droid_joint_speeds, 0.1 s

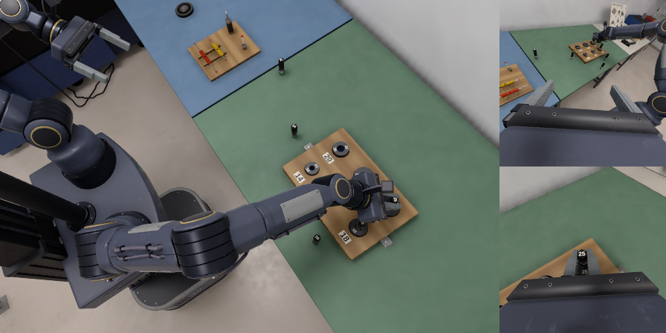R joints 23 47 8 74 85 -23 81, 699 -463 67, 67 -37 -64, -49 -87 0, 15. L joints -12 -33 -12 129 30 51 123, 307 153 311, 53 -69 -49, -70 -68 22, 110. Torso joints 496. Base. Camera 364 -525 925, 10 38 -92, 83 -53 -13

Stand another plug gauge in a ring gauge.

[0.01, 0.02, 0.00, -0.03, -0.02, 0.02, 0.01, 0.72, 0.00, 0.01, 0.00, 0.00, 0.00, 0.00, 0.00, 0.00, -0.001, 0.000, 0.000, 0.00]
